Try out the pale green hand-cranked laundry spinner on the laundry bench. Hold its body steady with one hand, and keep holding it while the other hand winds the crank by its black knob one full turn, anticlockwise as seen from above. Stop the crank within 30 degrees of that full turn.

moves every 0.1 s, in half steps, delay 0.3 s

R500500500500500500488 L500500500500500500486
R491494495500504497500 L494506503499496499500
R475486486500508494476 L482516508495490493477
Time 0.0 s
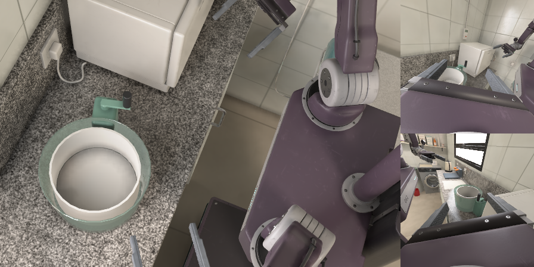C567 R553806443431528433428468561110e604732457 L514800325475512596597504525110e546733277

R456478474499516489500 L469530513491482489500
R439470463498522485488 L456542516488476486487
R427470458498526482500 L447548520488472484500
R423474454498526482488 L447552520486470482486
R421480456498528482500 L447554520485468481500
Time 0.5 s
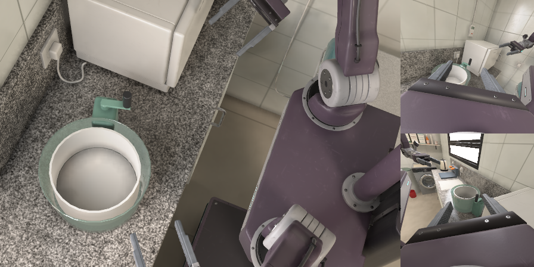C567 R546803439427532439431473568075e603728452 L509805327467518593594500534070e545732278

R423488457498528482488 L450552519485468481486
R424502458496528483500 L453552519484468482500
R423516460496528483500 L453554519484468482486
R427534464498528482500 L453556519485470481500
R436552469498528482500 L454556518486470482486
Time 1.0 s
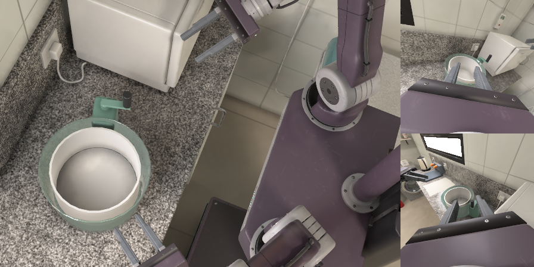C567 R525798427421544456446485583050e598716430 L495819333448535578581491558041e539732284

R449568476498528482500 L456556516485468484500
R459580482498528482500 L457556515484468482500
R471588490498528482500 L460558515484468482500
R481594497499528480500 L463558515484468482500
R490582499499524483500 L468548512487474485500
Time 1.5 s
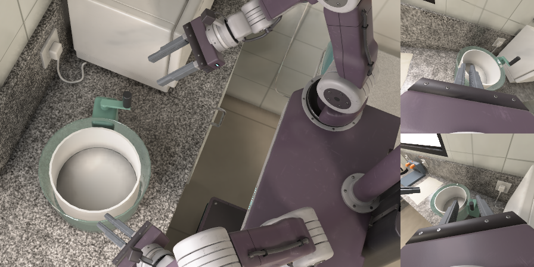C567 R507811418421556475466495594050e588716421 L483834337437553556560488579013e529734298

R497558500499518489500 L479534508491480489500
R501532501501510493500 L492518503494488495500
hold
hold
L503498500
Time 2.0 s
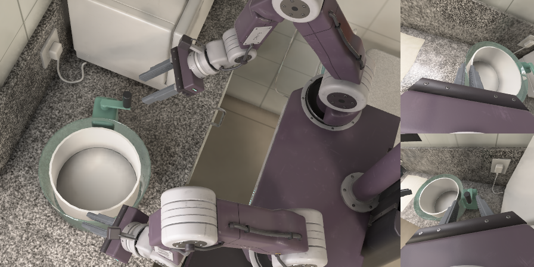C567 R502831417426567489485500599050e571724419 L474847341435567536540490591013e522738315

R501500499
hold
hold
hold
R504498501
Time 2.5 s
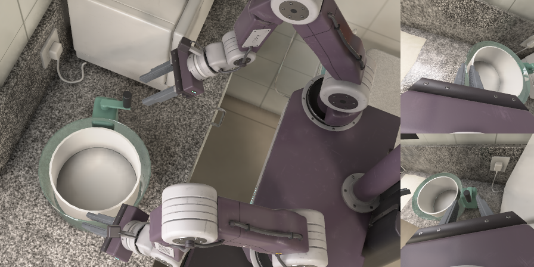C567 R503832417427567490486500599050e570725419 L474847341434567534539491592013e522738317

hold
hold
hold
R489512498 L486514509
R476524497 L471530517
R463534496 L463536520
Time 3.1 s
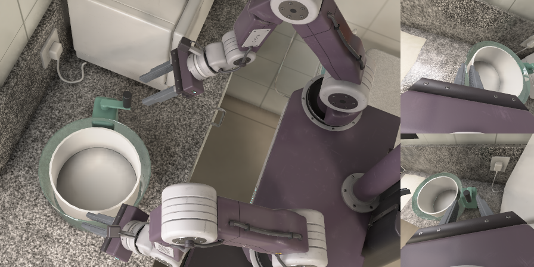C567 R503832417427567490486500599050e570725419 L474847341434567534539491592013e522738317

R456540495 L464534519
R460538494 L474526514
R470530494499502501480 L486516509500498500487
R483518495 L497504503
R491510498 L501500501500500500500
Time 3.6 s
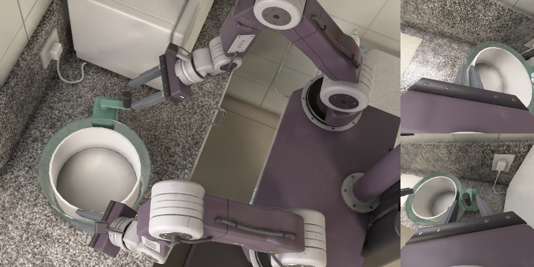C567 R495839416427567490486500599050e562732419 L466855344434567534539491592013e517745321

L503500503
hold
R500498500
hold
hold
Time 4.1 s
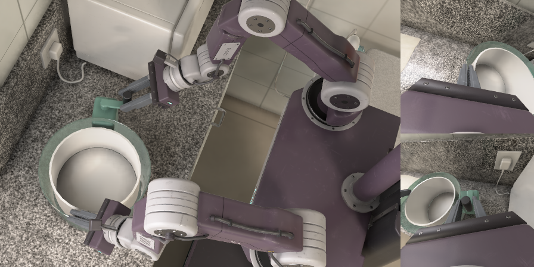C567 R490845415427567490487500599030e557738418 L464857346434567534538491592004e515748322

hold
hold
hold
R503498503
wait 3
R503498500500500500497
R503498500500500500496
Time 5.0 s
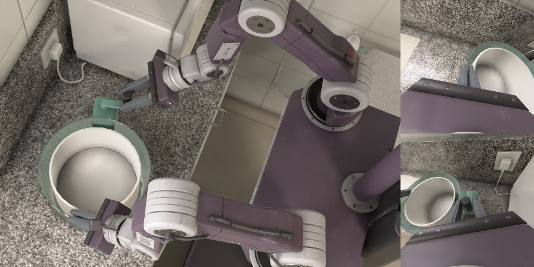C567 R490845415426567490487500599030e557738419 L464857346434567534538491592004e516748322

hold
R503498503500500500497
hold
R501498501500500500497
hold
hold
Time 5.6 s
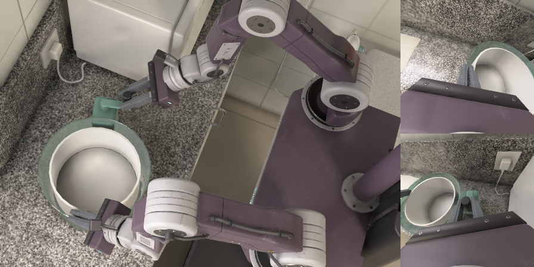C567 R490844416427567490487500599023e557737419 L464857346434567534538491592004e516748322

R502498504
R503500511500502500500
R502500521500504500496
R499500531500508500509
R492500544500512500500
R483500552499512501500
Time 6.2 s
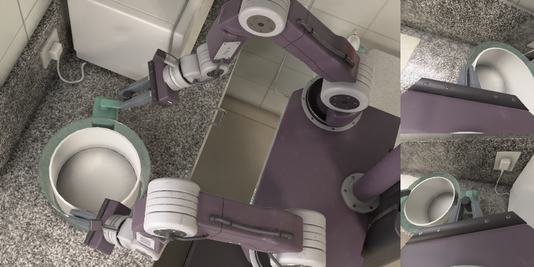C567 R490844416427567490487500599022e557737419 L464857346434567534538491592004e516748322

R471498550500510503500
R458498543500508500500 L501500501
R449498529500506500500
R442498520
R437498505500500503500
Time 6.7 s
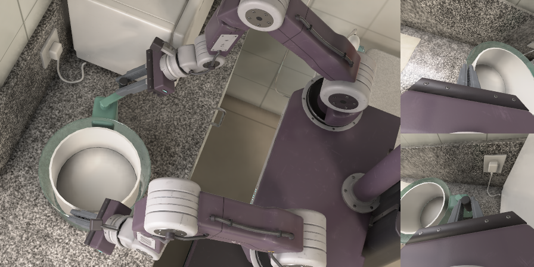C567 R486845426425566496494500600022e557739423 L464857346434567534538491592004e515748322

R436498490500498503500
R439496478500496503500
R444496466500492503500
R454496456500490503500
R463496448500490503500
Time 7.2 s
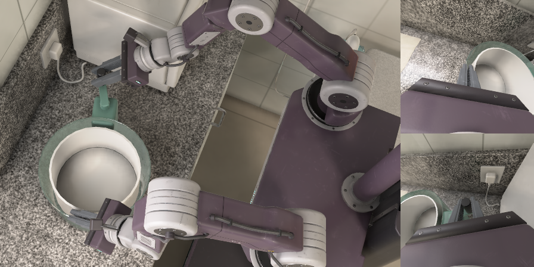C567 R470845430425566497495500600022e553745423 L464857346434567534538491592004e515748322

R476498443499490501500
R488498438500490503500
R504498439500488500500
R518498441500488500500
R536498449500490500500
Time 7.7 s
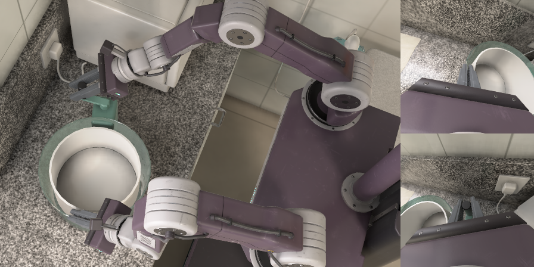C567 R459844419425565490487500599022e549750418 L464857346434567533538491592004e515748322

R547500457500494497500
R558500469500494497500
R563500481
R566500498500500497500
R567502512
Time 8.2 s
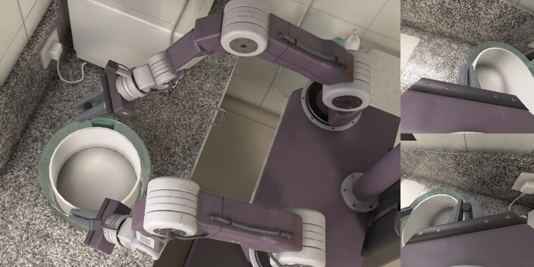C567 R464844405426565484479500598022e550746412 L464857346434567534538491592004e516748322

R564502525501504496500
R556502537501508496500
R544502540501510499500
R533502541500510500500
R523502537500508500500
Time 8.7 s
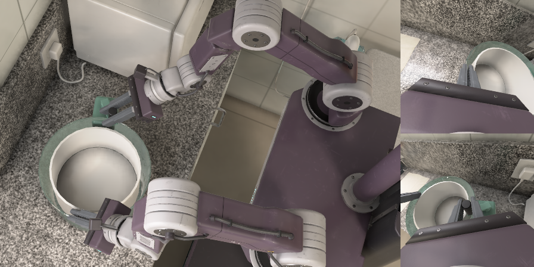C567 R481844404427566483478500597022e554740413 L464857346434567534539491592004e516748322

R517500529500506500500
R511500521500506500500
R508500515
R506500508
hold
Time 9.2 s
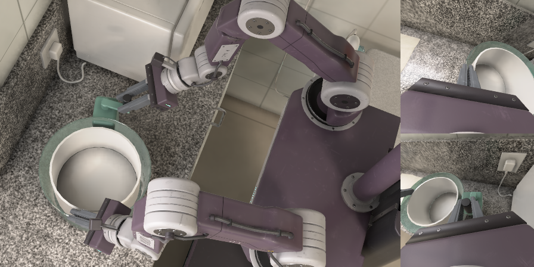C567 R489844414426567488484500599022e556738418 L464857346434567534539491592004e515748322

R503500500501502499500
hold
R504500498500500500500
hold
hold
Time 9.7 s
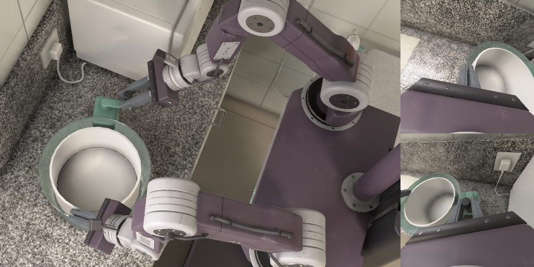C567 R489844416426567490487500599022e557737419 L464857346434567534539491592004e515748322

hold
R503498500500500500528
hold
hold
hold
R506494500 L501500499501500499510
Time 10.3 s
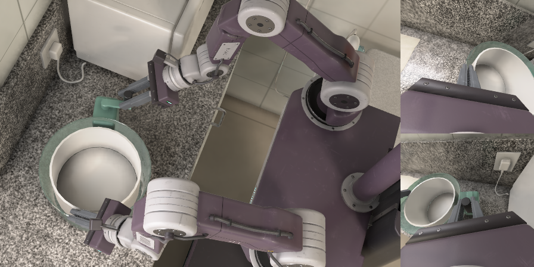C567 R490845416426567490487500599024e557738418 L464857346434567534539491592004e515748322

R513488501 L503500497501500499507
R524476503 L505496494
R534462504 L512488495
R541450505500500500510 L521476492
R541444505 L529464489
